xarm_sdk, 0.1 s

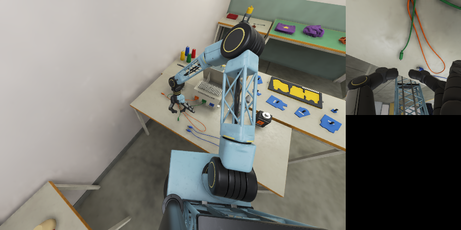R 563 211 97, -34 -13 -93, 15 -98 8, 23, tips 0 -24 158, 30 122 159, 0 22 160, -30 124 158. Base. Camera 9 209 932, 53 5 -85, 9 -100 0
arm.set_servo_cartesian([563.5, 210.8, 97.3, 174.9, 20.9, 7.1])
arm.set_gripper_position(127)
arm.move_thumb(0.0, -24.0, 158.0)
arm.move_index(30.3, 122.0, 159.4)
arm.move_middle(0.0, 22.1, 159.9)
arm.move_ring(-30.3, 123.6, 158.0)
base.move(0.0, 0.0, 0.0)

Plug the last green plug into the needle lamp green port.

arm.set_servo_cartesian([563.5, 210.8, 71.6, 174.9, 20.9, 5.4])
arm.set_gripper_position(126)
arm.move_thumb(0.0, -24.5, 157.9)
arm.move_index(30.3, 125.7, 155.8)
arm.move_middle(0.0, 22.2, 159.9)
arm.move_ring(-30.3, 126.0, 155.7)
base.move(0.1, 0.0, 0.0)
